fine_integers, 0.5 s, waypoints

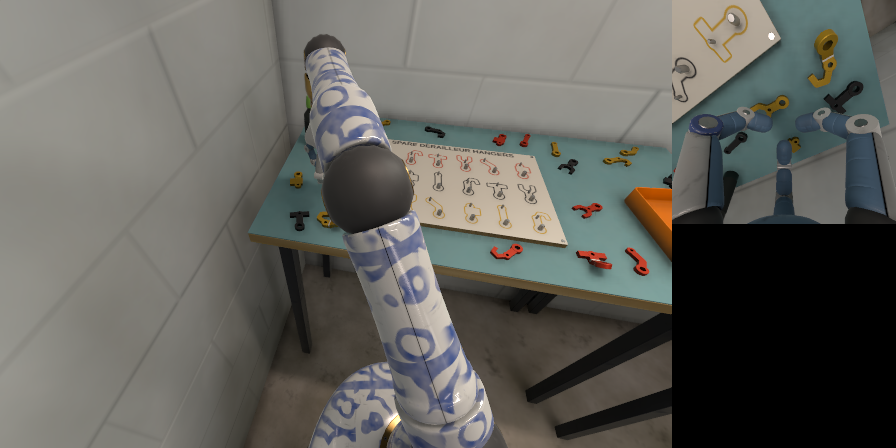R 583 167 1060, 0 0 -100, -25 97 0, 29, tips 0 -23 132, 19 11 133, -19 11 133. Base. Camera 19 151 1509, 67 0 -74, -1 -100 0
58313,16715,105969,4029,-31144,1,2890,0,-2260,13244,1928,1136,13277,-1927,1137,13278,0,0,0

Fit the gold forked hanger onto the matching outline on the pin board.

58614,16595,99609,4022,-31183,-8,2913,0,-2224,13320,1897,1137,13281,-1895,1138,13281,0,0,0
